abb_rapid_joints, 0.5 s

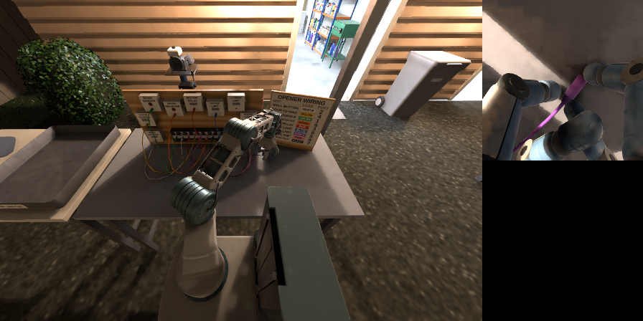R joints 80 46 60 54 -6 68 153, -199 -588 22, 5 0 -100, 6 100 1, 12, tips 0 -16 158, 43 0 157, 0 16 158, 24 0 99. Torso joints 576. Base. Head -90 48. Camera -60 84 727, 0 -67 -74, -100 0 0
MoveAbsJ [80.4,45.7,60.1,54.0,-6.2,67.8,153.2], vmax, fine, tool0;
g_MoveTo 12.5;
Set_thumb [0.0,-15.8,157.5];
Set_index [43.2,0.0,157.4];
Set_middle [0.0,15.6,157.8];
Set_ring [23.8,0.0,98.6];
Set_torso [576.5];
Set_base [0.0,0.0,0.0];
Set_head [-90.0,48.0];

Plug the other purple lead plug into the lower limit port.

MoveAbsJ [80.4,45.7,60.2,54.0,-6.4,67.8,153.3], vmax, fine, tool0;
g_MoveTo 0.0;
Set_thumb [0.0,-7.9,156.1];
Set_index [42.7,0.0,157.0];
Set_middle [0.0,7.7,154.1];
Set_ring [23.4,0.0,98.7];
Set_base [0.2,0.0,0.0];
Set_head [-89.9,48.0];
